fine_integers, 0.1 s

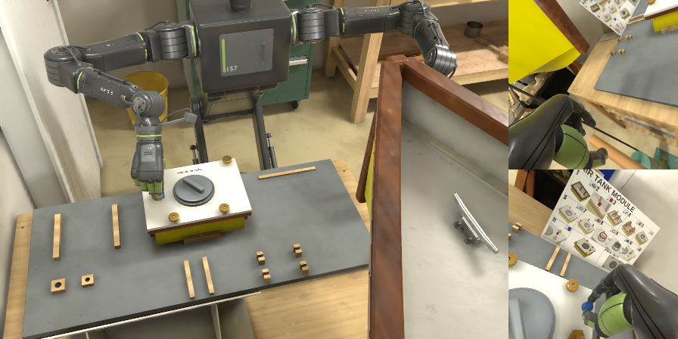R 493 -320 177, 1 0 -100, 97 -22 1, 4, tips 15 33 124, 16 59 125, 7 45 62, -10 43 56, -22 42 51. L 475 377 192, 1 0 -100, -80 60 -1, 22, tips 15 -21 124, 15 -73 125, 7 -43 74, -10 -40 66, -21 -39 60. Base. Camera 1373 -308 1095, -69 18 -70, 25 97 1
49312,-32027,17721,24548,19566,154,417,1513,3304,12391,1572,5922,12503,660,4521,6238,-1004,4287,5597,-2200,4208,5069,47510,37730,19193,-14107,28035,-112,2220,1529,-2089,12429,1491,-7313,12541,666,-4306,7432,-968,-4013,6607,-2102,-3938,5980,0,0,0

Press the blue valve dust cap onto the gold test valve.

46117,-33561,17621,24883,19207,77,0,1595,4127,12164,1677,5224,12279,657,4523,6230,-1033,4225,5626,-2164,4209,5059,47562,37745,19195,-14108,28034,-129,2192,1500,-2024,12429,1491,-7277,12538,664,-4313,7449,-972,-4063,6547,-2080,-3940,5992,3,2,1
